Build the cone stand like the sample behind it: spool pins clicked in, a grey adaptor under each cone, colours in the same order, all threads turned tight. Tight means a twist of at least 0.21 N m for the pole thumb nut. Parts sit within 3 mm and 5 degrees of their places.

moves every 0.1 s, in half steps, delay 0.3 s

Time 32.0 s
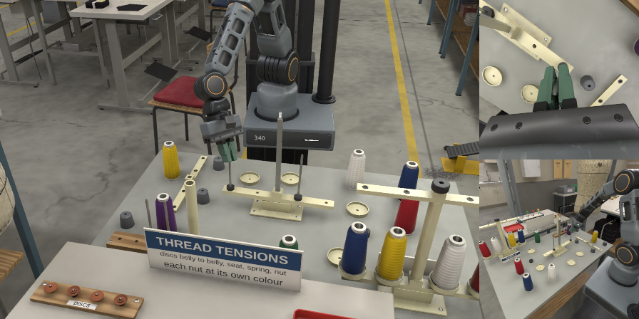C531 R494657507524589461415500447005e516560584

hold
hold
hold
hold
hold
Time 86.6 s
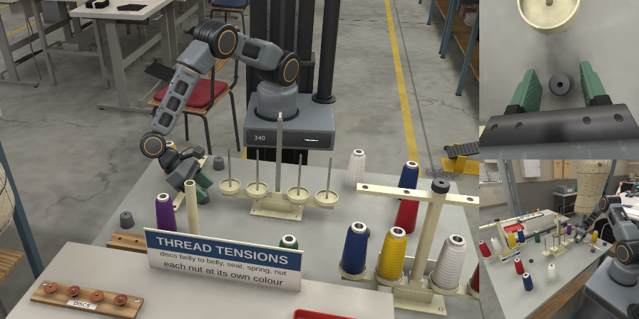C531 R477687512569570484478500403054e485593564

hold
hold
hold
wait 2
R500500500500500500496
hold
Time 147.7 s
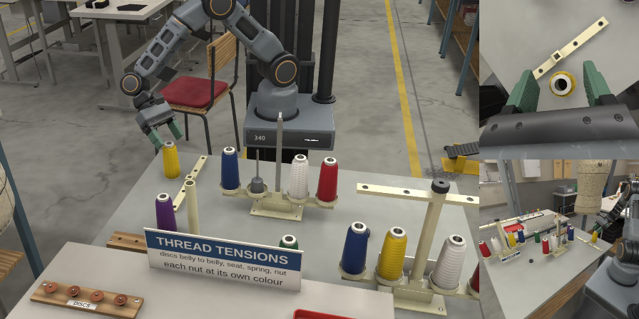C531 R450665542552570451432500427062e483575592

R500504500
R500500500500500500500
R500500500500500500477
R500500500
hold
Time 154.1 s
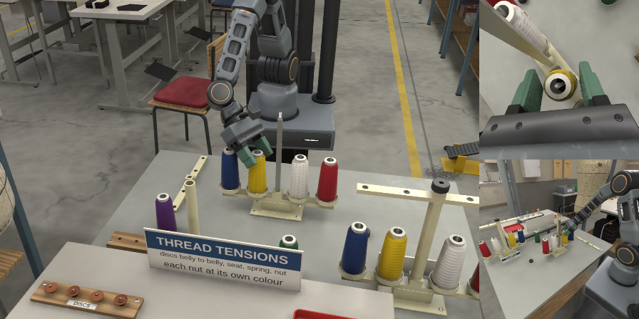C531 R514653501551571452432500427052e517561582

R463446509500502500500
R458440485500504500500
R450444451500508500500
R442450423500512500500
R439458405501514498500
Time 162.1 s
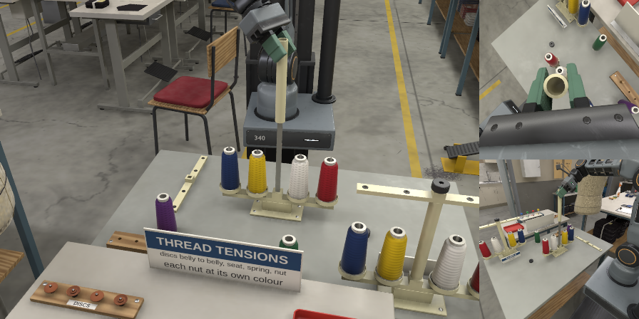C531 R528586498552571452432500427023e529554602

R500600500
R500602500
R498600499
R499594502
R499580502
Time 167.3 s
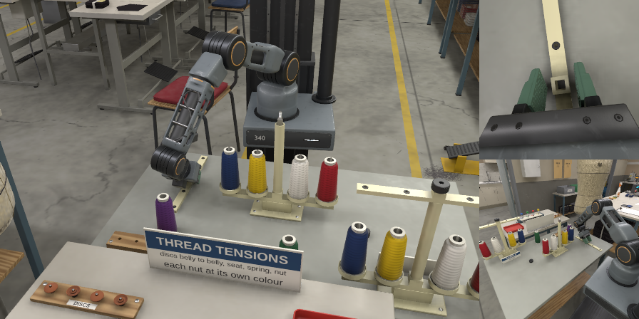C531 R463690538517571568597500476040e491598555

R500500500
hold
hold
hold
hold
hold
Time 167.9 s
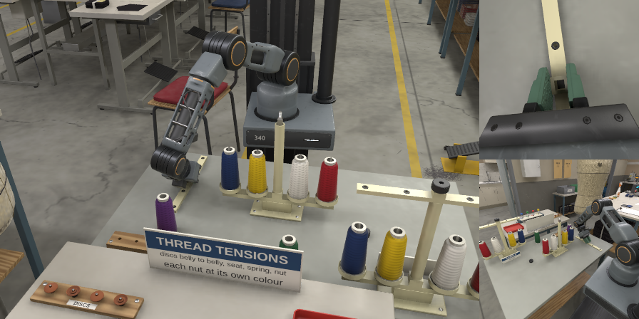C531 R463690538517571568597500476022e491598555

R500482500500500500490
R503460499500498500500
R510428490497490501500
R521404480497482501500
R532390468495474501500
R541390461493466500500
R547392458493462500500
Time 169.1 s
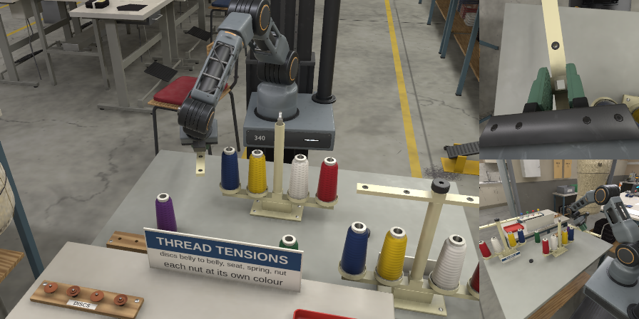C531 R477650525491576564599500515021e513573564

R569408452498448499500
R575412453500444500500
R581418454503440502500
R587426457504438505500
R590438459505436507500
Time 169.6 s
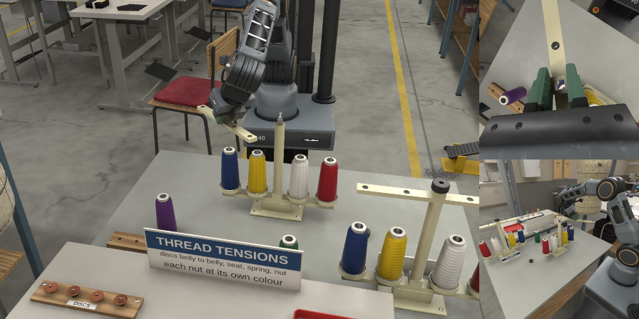C531 R494624513464579550581500558021e527566570

R589456466506436510500
R573484473506448510500
R554508482504462509500
R528524488501478505500
R511528497
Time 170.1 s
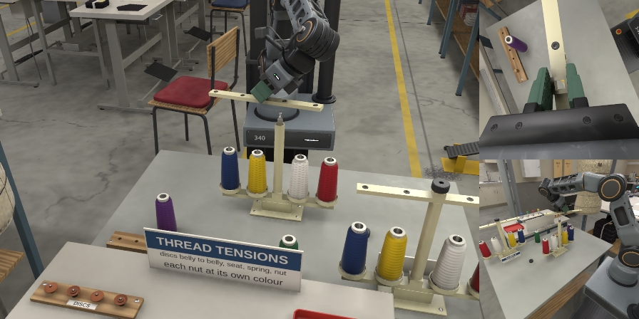C531 R518607502437573524536500593021e539564574

R501518498
R500506500
hold
hold
R499508502
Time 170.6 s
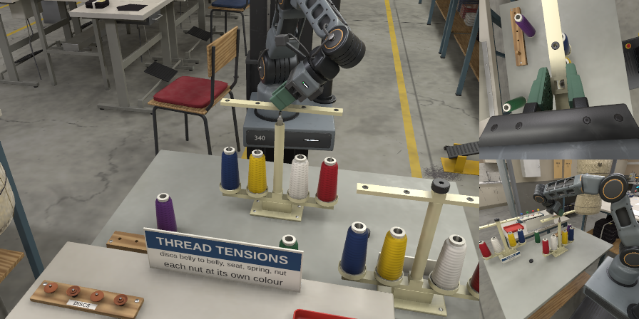C531 R523612500431571516523500597021e541564574

R499518502
R500524500
R500528500
R500530500
R500530500
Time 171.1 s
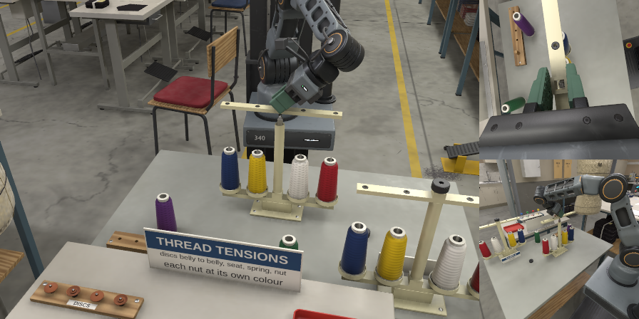C531 R523615500431571516523500597021e541564574

R500524500
R500518500500498500510
hold
hold
hold
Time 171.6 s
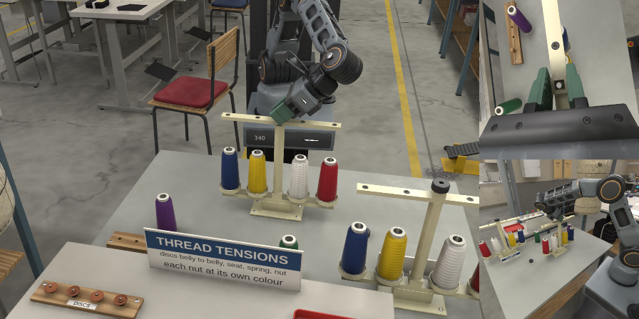C531 R523622500431571516522500597021e541565573

hold
hold
R514488496
R529476494
R544464488
R550458480500498500516
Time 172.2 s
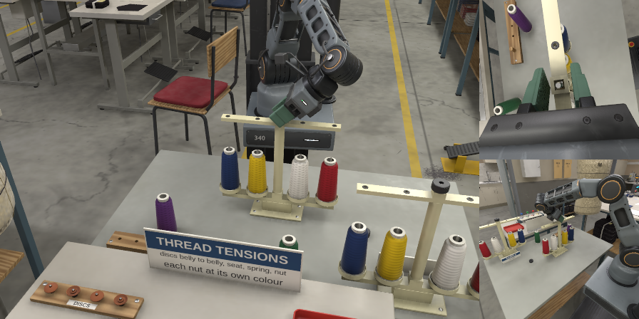C531 R524622500431571516522500598031e541565573

R551466460499492497500
R551484435500484493500
R557516413500476488500
R562548404498468487500
R565578415497464485500
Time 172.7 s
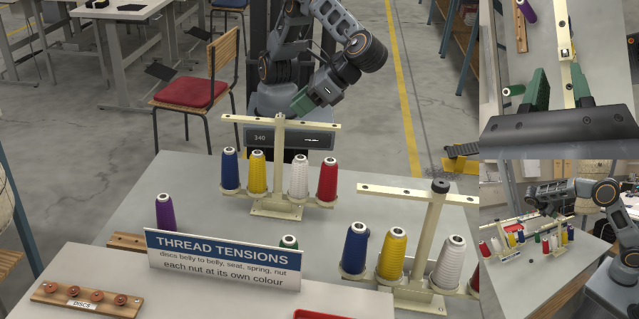C531 R537613491432573511516500599038e547570566

R567598435500466484500
R568610458501468482500
R568618474501470482500
R565620491502472485500
R563624499502474485500
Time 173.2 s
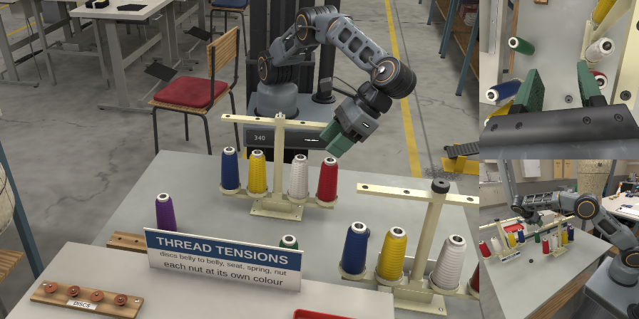C531 R555634472442581493487499599047e554584555

R562626505504476484500
R555622508504478484500
R545616510502482488500
R533604510502486492500
R519576506503492495500
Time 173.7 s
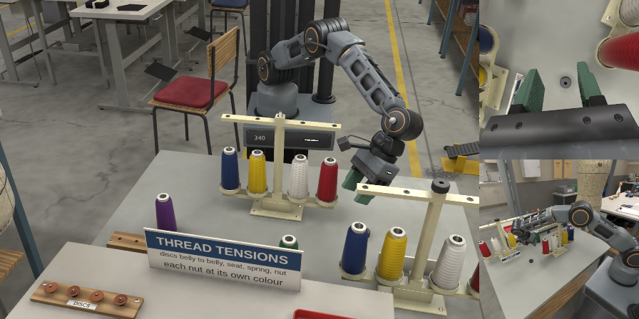C531 R572666472457589484465499594047e560591552

R510548503
R502522501
hold
hold
hold
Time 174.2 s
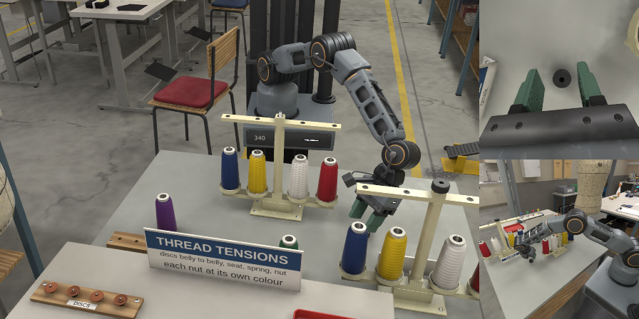C531 R577684473461591483459499591047e563598549

R500514500
R500528500
R500532500
R500526500
R500516500
hold
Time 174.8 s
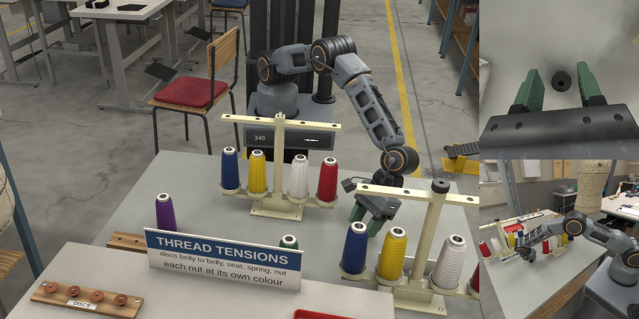C531 R577689473462591483459499591047e564601548

R500500500
R500500500498500499477
hold
hold
hold
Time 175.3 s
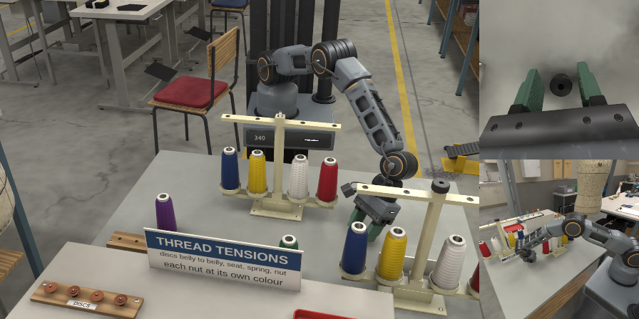C531 R577691473462591483459500591047e564602547

hold
hold
hold
hold
R500500500500500500494
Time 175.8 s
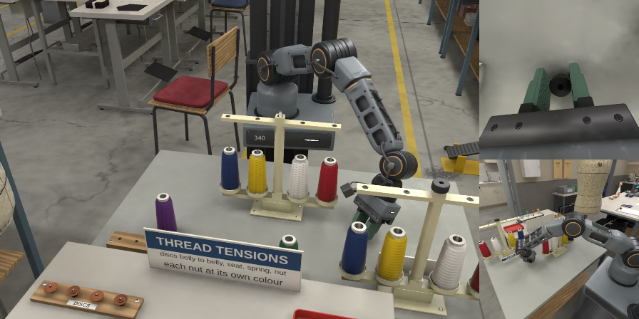C531 R577691473462591482459500591028e564602547

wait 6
R500480500
R498454499
R493418496501498498500
R487390495503496499500
R481372494503492499500
R473368494501490498500
R465370496501490498500
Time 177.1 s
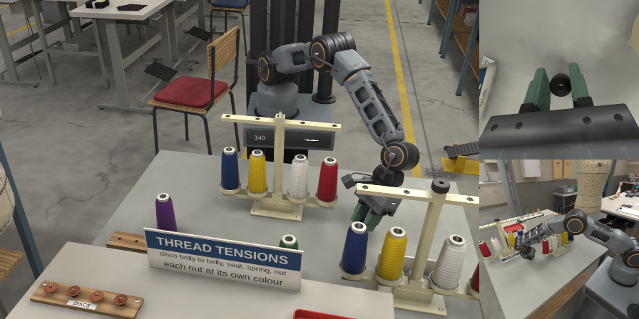C531 R576679472463591482458500591028e562593551

R460372502501488498500
R450376511501482498500
R439380518501478498500
R429392528500476500500
R420402539499472502500
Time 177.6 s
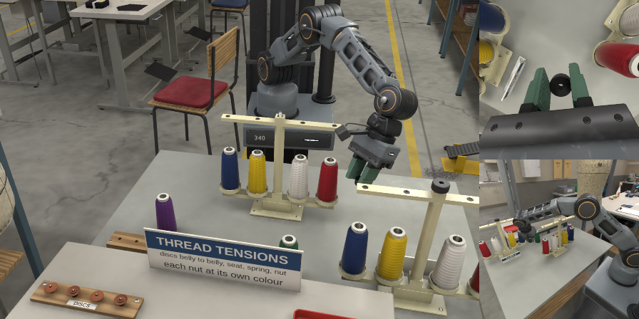C531 R567644472466592479448500586028e553577561

R413414552499468502500
R407424558501466503500
R404440563501466503500
R405454565499466502500
R419478557497470501500
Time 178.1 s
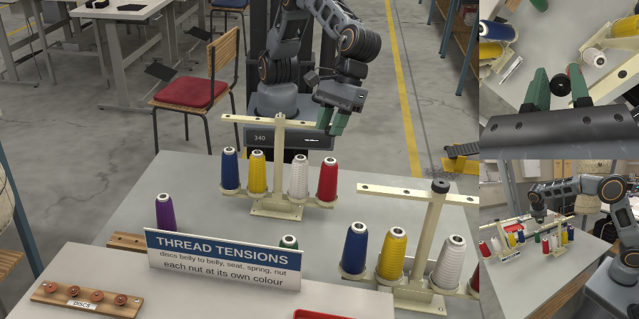C531 R546617482473592470428501569028e539560581

R438502543499478502500
R466522524501488503500
R485528510501494503500
R496520502500498500500
R500508500
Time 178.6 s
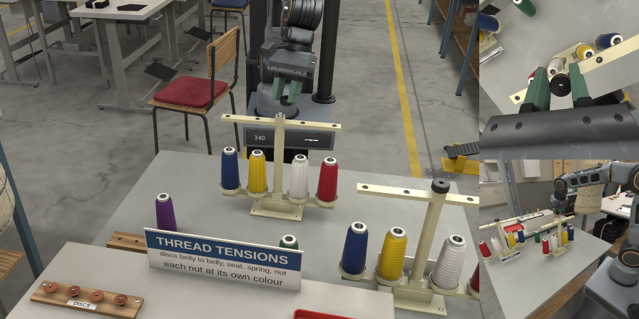C531 R525610496480591463412500548028e533554599

hold
hold
R500504500
R500508500
R500512500
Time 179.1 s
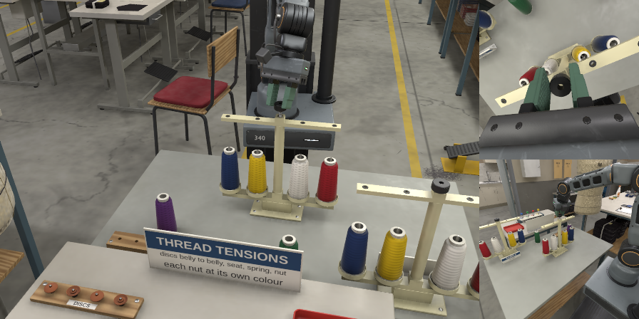C531 R524614497481591463412500547028e533554599

R500514500
R500512500
R500510500
hold
hold
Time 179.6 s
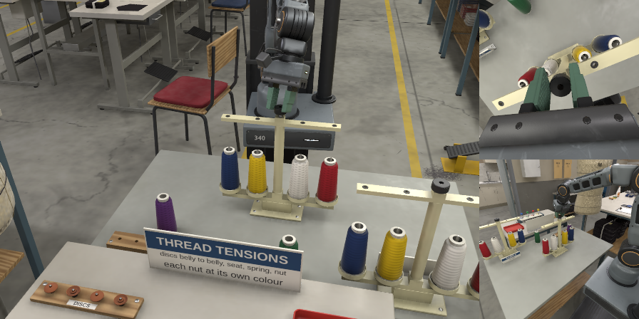C531 R524616497481591463412500547028e533554599

R500500500
hold
hold
hold
R500500500500500500511
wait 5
R500502500504498498500
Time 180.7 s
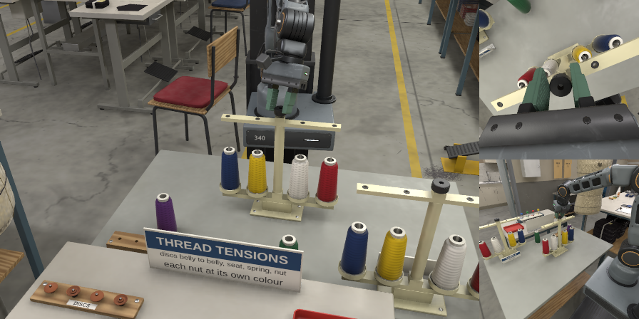C531 R525617497481591463412500547035e533554599

R501504503516494493500
R503508506531490486500
R508510509547482478500
R507508511550478478500
R505504507537478484500
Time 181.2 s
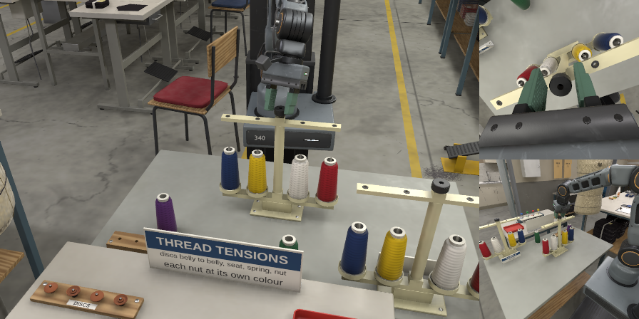C531 R525617497485594469410500544039e533555595

R501502505520484493486
R501500503508492498500
hold
hold
hold
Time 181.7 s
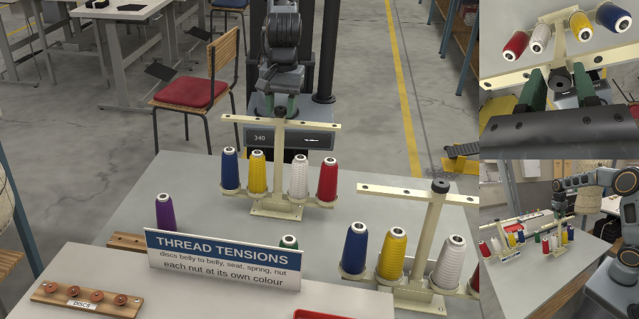C531 R526619499500600499404500529039e531559584

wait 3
R502500501500500500495
hold
hold
R500502500500546500500
R500502500500592500500
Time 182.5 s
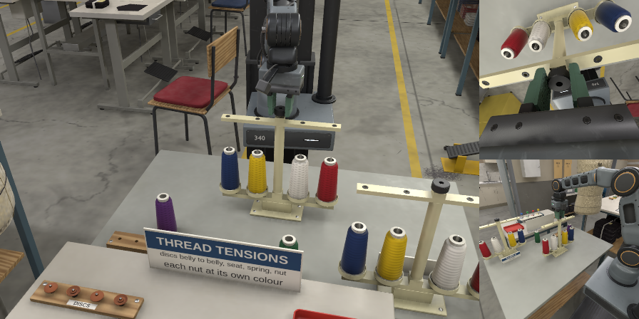C531 R526619499500600500404500529028e531559584

R500502500500610500500
R500502500500612500500
R500502500500612500500
R500502500500612500500
R500502500500612500500
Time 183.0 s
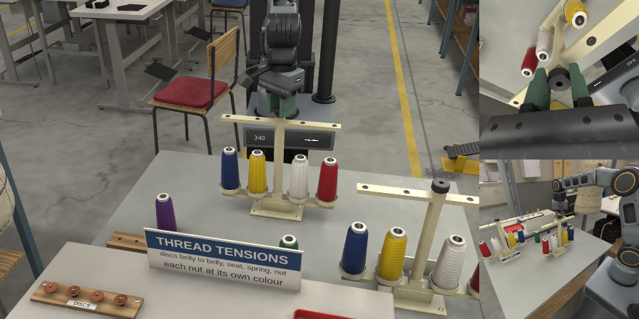C531 R526619499500600500449500586028e531559584

R501502498500612500500
R501502498500614500500
R501502498500614500500
R501502498500612500500
R501502498500612500500
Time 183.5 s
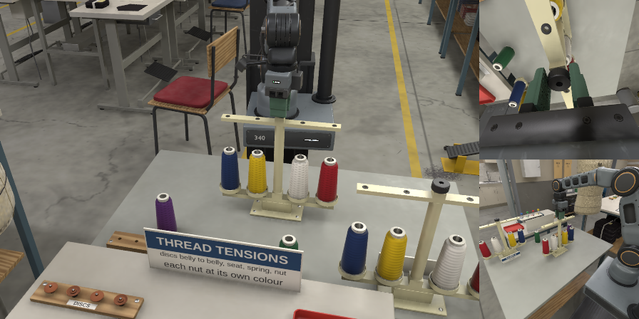C531 R526619500500600500549500587028e531559584

R501502498500612500500
R501502498500612500500
R501502498500612500500
R501502498500612500500
R501502498500612500500
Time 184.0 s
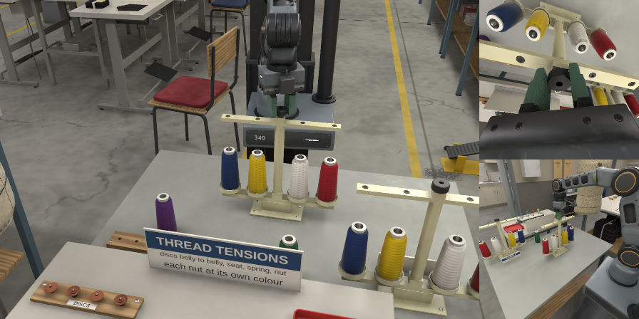C531 R526619500501600500600499503028e531559584

R499502497500612500500
R499502497500614500500
R498502499500612500500
R498502499502612501500
R498502499502612501500
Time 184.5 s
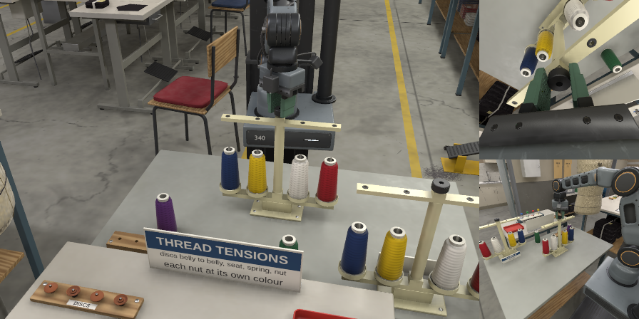C531 R526619500501600500553499415028e531559584

R498502499500612500500
R500502500500614500500
R500502500500612500500
R500502500500612500500
R500502500500612500500
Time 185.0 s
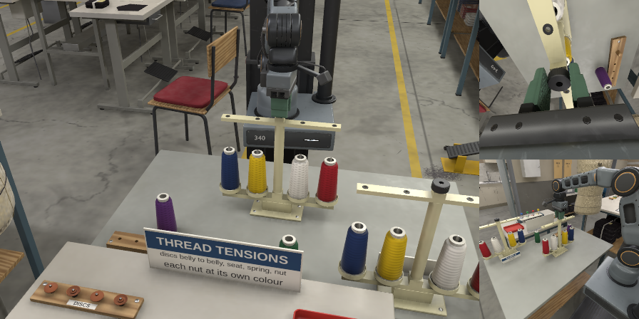C531 R526619499500600500454500411028e531559584

R500502500500604500510
R500502500500568500509
hold
hold
hold
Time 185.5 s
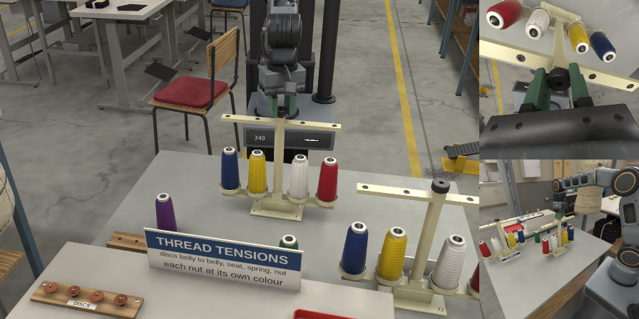C531 R526619499500600499402500482028e531559584

hold
hold
hold
hold
hold
R500500500500454500500
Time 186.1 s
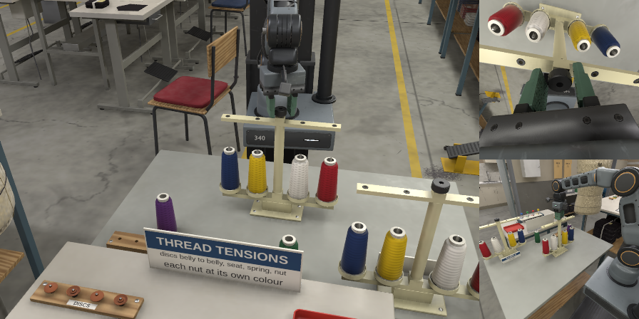C531 R526619499500600500401500483037e531559584

R500500500500408500500
R499500502500390500500
R499500502500388500500
R500500500500388500500
R500500500500388500500
R500500500502388501500
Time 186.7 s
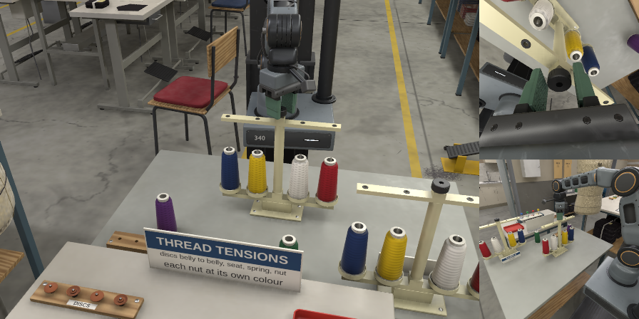C531 R526619500500600499439500421037e531559584

R499500502500388500500
R500500500500388500500
R500500500500388500500
R500500500500388500500
R500500500500388500500
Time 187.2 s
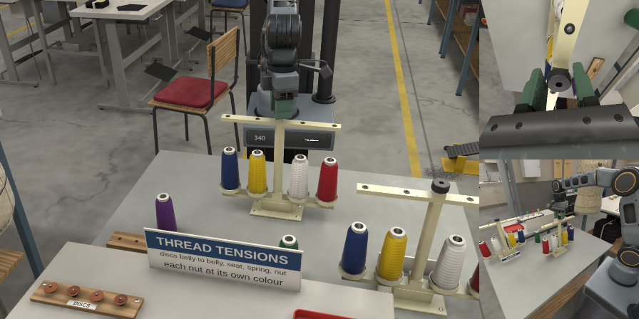C531 R526619500500600499537499407037e531559584

R499500502500388500500
R500500500500388500500
R498500499500388500500
R498500499500388500500
R498500499500388500500
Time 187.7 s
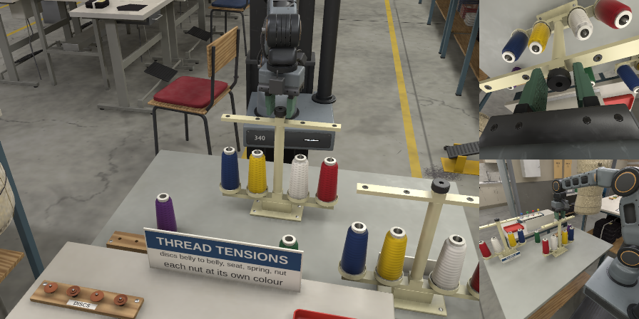C531 R526619500501600500599499485037e531559584

R500500500500388500500
R500500500500388500500
R500500500500388500500
R500500500500386500500
R500500500500388500500
